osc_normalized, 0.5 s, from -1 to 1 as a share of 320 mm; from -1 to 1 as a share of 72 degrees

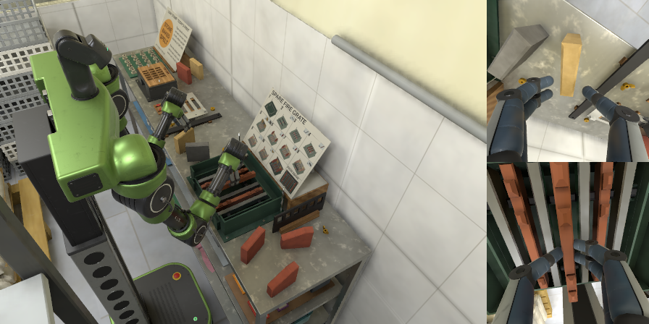R 474 65 99, 0 -9 -100, 1 -100 9, 12, tips 0 -14 145, 12 15 146, -12 15 146. L 409 466 143, 24 3 -97, -37 93 -7, 44, tips 0 31 145, 12 -30 147, -12 -30 147. Base. Camera 26 -853 1247, 34 62 -71, 88 -48 1

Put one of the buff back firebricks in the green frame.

[0.000, -0.001, -0.001, 0.000, 0.000, 0.000, 1.00, 0.000, 0.000, 0.000, 0.000, 0.000, 0.000, 0.000, 0.000, 0.000, 0.000, -0.002, -0.004, 0.000, 0.000, 0.000, 0.31, 0.000, 0.000, 0.000, 0.000, 0.000, 0.000, 0.000, 0.000, 0.000, 0.000, 0.000, 0.000]
